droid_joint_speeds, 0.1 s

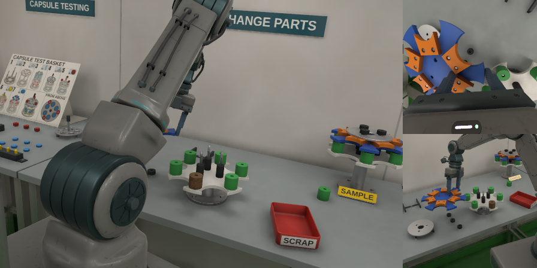R joints 0 43 35 81 -9 65 -6, 575 263 167, -15 20 -97, 60 -76 -25, 68. Torso joints 549. Base. Camera -243 -330 476, 83 47 -30, 52 -85 8

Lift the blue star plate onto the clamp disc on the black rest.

[-0.41, 0.35, 0.08, -0.25, -0.21, -0.13, 0.46, 0.75, 0.003, 0.000, 0.000, 0.00]
